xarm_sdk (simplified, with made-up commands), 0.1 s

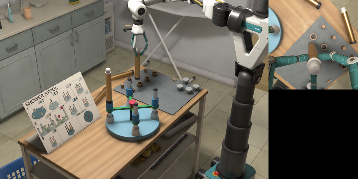R 245 -641 283, 1 0 -100, -91 -42 -1, 24, tips 0 -17 197, 16 10 198, -15 10 198. Base. Camera 1710 919 1383, -57 -62 -54, -74 68 0
arm.set_servo_cartesian([244.5, -641.0, 282.6, -179.3, -0.2, -65.2])
arm.set_gripper_position(114)
arm.move_thumb(0.0, -17.4, 196.6)
arm.move_index(16.5, 10.1, 198.4)
arm.move_middle(-14.7, 10.0, 198.2)
base.move(0.0, 0.0, 0.0)

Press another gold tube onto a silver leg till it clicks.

arm.set_servo_cartesian([284.5, -600.3, 317.4, -179.6, 0.0, -65.1])
arm.set_gripper_position(252)
arm.move_thumb(0.0, 18.7, 180.7)
arm.move_index(-33.3, -19.0, 167.4)
arm.move_middle(33.5, -20.6, 168.2)
